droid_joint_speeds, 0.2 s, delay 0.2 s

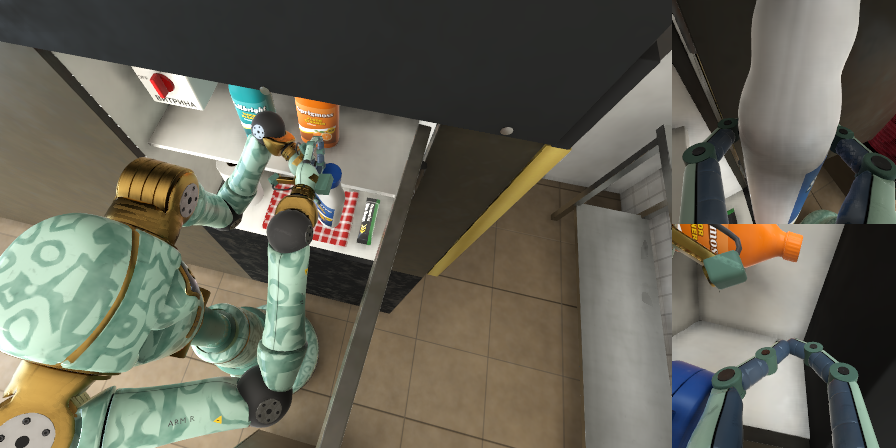R joints 64 -14 -67 97 49 -35 -3, 247 323 1539, 0 100 -7, -29 7 95, 0, tips 0 -1 95, 0 6 97. L joints -5 14 62 137 88 -96 55, 262 302 1418, 83 -47 -30, -50 -87 0, 39, tips 0 29 96, 0 -21 96. Torso joints 772. Camera 360 -12 2009, -10 38 -92, 97 24 -1

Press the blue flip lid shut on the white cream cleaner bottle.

[0.10, -0.01, 0.09, 0.05, 0.04, -0.11, 0.06, 1.00, 0.000, 0.000, 0.000, 0.000, 0.000, 0.000, 0.00, 0.00, 0.00, 0.00, 0.00, 0.00, 0.00, 0.71, 0.000, 0.000, 0.000, 0.000, 0.000, 0.000, 0.000]
